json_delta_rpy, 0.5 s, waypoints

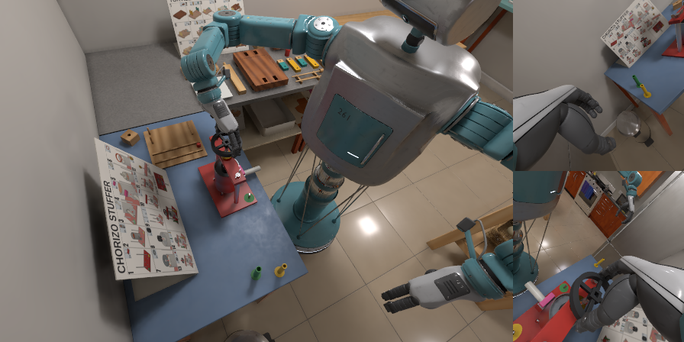R 435 -244 271, -1 0 -100, 14 99 0, 88, tips 15 -3 125, 21 101 126, 4 100 126. L 450 332 301, 0 0 -100, -91 42 0, 52, tips 15 -13 124, 21 -80 125, 4 -80 125. Base. Camera 754 120 840, -45 -33 -83, -70 71 10

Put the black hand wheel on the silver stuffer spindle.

{"right": {"position": {"x": -0.8, "y": -1.9, "z": -7.1}, "rotation": {"roll": 0.6, "pitch": 0.3, "yaw": -1.0}, "grip": 0.76, "thumb": {"thumb_x": 1.8, "thumb_y": 38.0, "thumb_z": -1.4}, "index": {"index_x": -1.4, "index_y": -26.9, "index_z": 3.0}, "middle": {"middle_x": 0.3, "middle_y": -12.0, "middle_z": 0.3}}, "left": {"position": {"x": 0.0, "y": 0.1, "z": 0.0}, "thumb": {"thumb_x": 0.2, "thumb_y": -0.1, "thumb_z": 0.0}, "index": {"index_x": 0.0, "index_y": -0.6, "index_z": 0.0}, "middle": {"middle_x": 0.0, "middle_y": -0.7, "middle_z": -0.1}}, "base": {"forward": 0.0, "left": -0.1, "turn_left": 0.0}}
